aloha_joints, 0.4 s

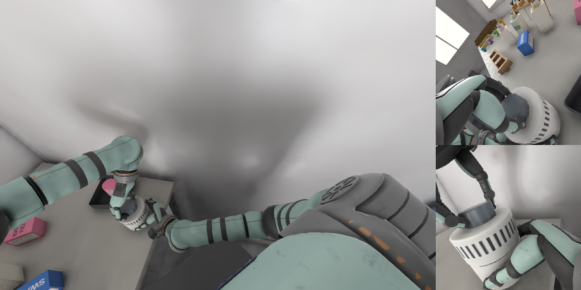R joints 16 14 -62 87 115 48 -37, 409 62 828, 43 80 -42, 88 -47 0, 81, tips 13 -9 104, 18 86 105, 4 85 107. L joints 77 18 -85 67 145 -136 -109, 413 77 911, -1 0 -100, 71 -70 0, 40, tips 12 -11 104, 18 -64 105, 3 -63 105. Torso joints 332. Base. Camera 83 -44 1460, 55 -38 -75, -54 -84 2
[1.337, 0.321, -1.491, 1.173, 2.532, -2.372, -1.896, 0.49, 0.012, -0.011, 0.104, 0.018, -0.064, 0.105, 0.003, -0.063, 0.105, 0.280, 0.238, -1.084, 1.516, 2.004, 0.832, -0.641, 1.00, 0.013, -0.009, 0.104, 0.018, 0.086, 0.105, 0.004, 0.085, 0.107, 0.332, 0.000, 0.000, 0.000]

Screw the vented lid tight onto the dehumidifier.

[1.337, 0.319, -1.493, 1.174, 2.528, -2.374, -1.895, 0.52, 0.012, -0.009, 0.104, 0.018, -0.065, 0.105, 0.003, -0.064, 0.105, 0.280, 0.241, -1.083, 1.516, 2.006, 0.833, -0.642, 0.83, 0.013, 0.037, 0.103, 0.017, 0.064, 0.108, 0.003, 0.063, 0.105, 0.332, 0.000, 0.000, 0.000]
